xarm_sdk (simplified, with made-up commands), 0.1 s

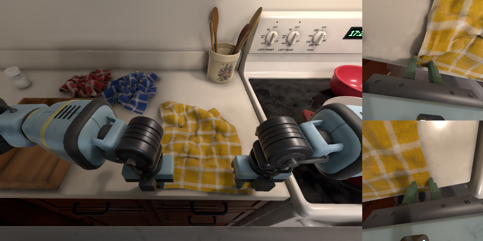R 314 -181 928, -1 0 -100, -1 -100 0, 30. L 315 73 928, 0 0 -100, 0 -100 0, 29. Base. Head 0 49. Camera 159 0 1373, 66 0 -75, 0 -100 0
right.set_servo_cartesian([314.5, -181.3, 927.8, 179.8, 0.5, -0.3])
right.set_gripper_position(229)
left.set_servo_cartesian([315.0, 72.9, 927.7, -179.9, 0.2, -0.2])
left.set_gripper_position(223)
base.move(0.0, 0.0, 0.0)
head.move(0.0, 48.7)

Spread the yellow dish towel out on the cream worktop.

right.set_servo_cartesian([315.5, -184.0, 926.7, 179.7, 0.4, -0.3])
right.set_gripper_position(260)
left.set_servo_cartesian([315.0, 76.7, 926.2, -179.8, 0.3, -0.2])
left.set_gripper_position(262)
base.move(0.0, -0.1, 0.0)
